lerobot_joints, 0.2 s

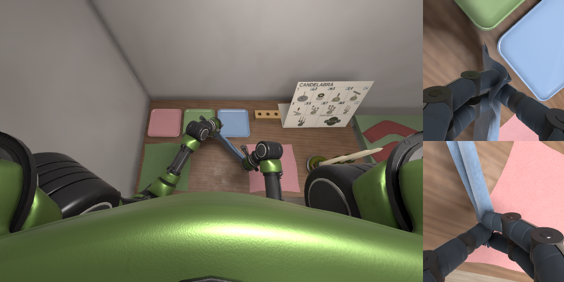R joints -2 -31 132 24 -109 65, 271 -201 151, 19 -20 -96, 50 -83 27, 0, tips 0 -11 144, 12 -2 145, -12 2 145. L joints -30 -9 110 16 -49 160, 444 -30 152, 17 -17 -97, 68 -69 24, 0, tips 0 8 144, 12 -2 146, -12 -1 146. Torso joints 718. Base. Head 0 69. Camera 87 -1 937, 36 0 -93, 0 -100 0
{"right_j1.pos": -1.9, "right_j2.pos": -31.1, "right_j3.pos": 131.7, "right_j4.pos": 24.0, "right_j5.pos": -108.8, "right_j6.pos": 65.4, "right_grip.pos": 0, "right_thumb_x.pos": 0.0, "right_thumb_y.pos": -10.7, "right_thumb_z.pos": 144.3, "right_index_x.pos": 11.5, "right_index_y.pos": -2.0, "right_index_z.pos": 145.1, "right_middle_x.pos": -11.5, "right_middle_y.pos": 1.6, "right_middle_z.pos": 145.3, "left_j1.pos": -30.4, "left_j2.pos": -9.0, "left_j3.pos": 110.1, "left_j4.pos": 16.0, "left_j5.pos": -49.2, "left_j6.pos": 160.5, "left_grip.pos": 0, "left_thumb_x.pos": 0.0, "left_thumb_y.pos": 7.7, "left_thumb_z.pos": 144.2, "left_index_x.pos": 11.5, "left_index_y.pos": -2.4, "left_index_z.pos": 146.3, "left_middle_x.pos": -11.5, "left_middle_y.pos": -1.1, "left_middle_z.pos": 145.6, "t1.pos": 717.7, "forward.pos": 0.0, "left.pos": 0.0, "turn_left.pos": 0.0, "pan.pos": -0.1, "tilt.pos": 68.7}

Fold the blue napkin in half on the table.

{"right_j1.pos": -1.9, "right_j2.pos": -31.2, "right_j3.pos": 131.7, "right_j4.pos": 23.9, "right_j5.pos": -108.9, "right_j6.pos": 65.4, "right_grip.pos": 0, "right_thumb_x.pos": 0.0, "right_thumb_y.pos": 19.2, "right_thumb_z.pos": 125.5, "right_index_x.pos": 11.5, "right_index_y.pos": -23.8, "right_index_z.pos": 131.4, "right_middle_x.pos": -11.5, "right_middle_y.pos": -21.9, "right_middle_z.pos": 131.4, "left_j1.pos": -30.3, "left_j2.pos": -8.9, "left_j3.pos": 110.0, "left_j4.pos": 16.1, "left_j5.pos": -49.2, "left_j6.pos": 160.3, "left_grip.pos": 0, "left_thumb_x.pos": 0.0, "left_thumb_y.pos": -22.9, "left_thumb_z.pos": 124.4, "left_index_x.pos": 11.5, "left_index_y.pos": 23.3, "left_index_z.pos": 131.0, "left_middle_x.pos": -11.5, "left_middle_y.pos": 22.5, "left_middle_z.pos": 130.8, "t1.pos": 717.8, "forward.pos": 0.0, "left.pos": -0.1, "turn_left.pos": 0.0, "pan.pos": -0.1, "tilt.pos": 68.7}
